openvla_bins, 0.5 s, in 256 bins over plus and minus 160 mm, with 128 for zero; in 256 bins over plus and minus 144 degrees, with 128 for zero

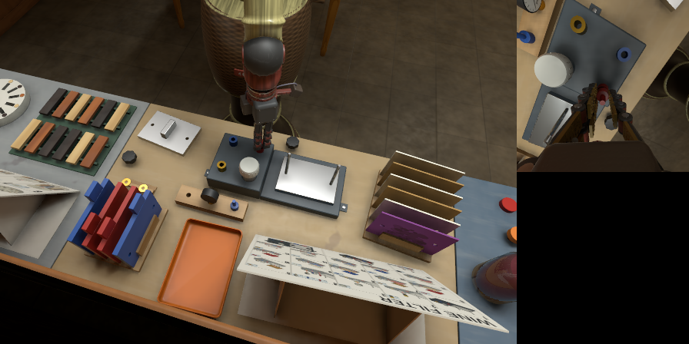R 5 -88 843, -2 50 86, -26 -84 48, 19. Base. Camera 785, 2 -50 -87

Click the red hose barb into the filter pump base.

128 131 135 128 128 128 0 128 128 128
